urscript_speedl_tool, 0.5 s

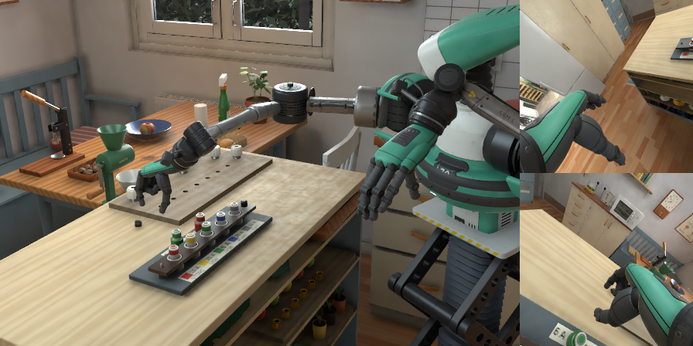R -275 626 1348, -16 99 0, -89 -14 44, 27, tips 15 16 125, 15 74 126, 6 44 74, -10 40 66, -22 39 59. L 215 449 962, 0 100 0, 86 0 52, 96, tips 15 12 123, 21 -106 124, 4 -106 125, -13 -107 122, -28 -104 102. Base. Camera 747, -1 38 93, 100 2 0

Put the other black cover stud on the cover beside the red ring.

speedl(in_tool([-0.047, 0.051, 0.002, -0.17, 0.11, 0.53]), a=5) # right
rq_move(201) # right
set_thumb([0.000, 0.003, 0.000]) # right
set_index([0.000, -0.011, -0.001]) # right
set_middle([0.000, 0.000, 0.001]) # right
set_ring([0.000, 0.000, 0.003]) # right
set_little([0.000, 0.000, 0.000]) # right
speedl(in_tool([0.000, 0.000, 0.000, 0.00, 0.00, 0.00]), a=5) # left
rq_move(0) # left
set_thumb([0.000, 0.000, 0.000]) # left
set_index([0.000, 0.000, 0.000]) # left
set_middle([0.000, 0.000, 0.000]) # left
set_ring([0.000, 0.000, 0.000]) # left
set_little([0.000, 0.000, 0.000]) # left
set_base([0.000, 0.000, 0.000])
